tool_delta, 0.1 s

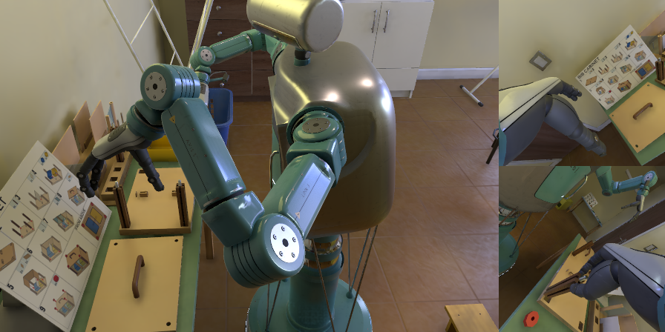R -169 674 1198, -16 97 -18, 5 -17 -98, 8, tips 16 30 124, 16 61 125, 7 44 63. L -224 457 597, 0 100 0, 100 0 3, 96, tips 15 12 123, 21 -106 124, 4 -106 125. Base. Camera 1597, 0 57 82, 100 1 0

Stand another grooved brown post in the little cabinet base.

R493498506500496499492t501515495i502485495m500500500 B500500500
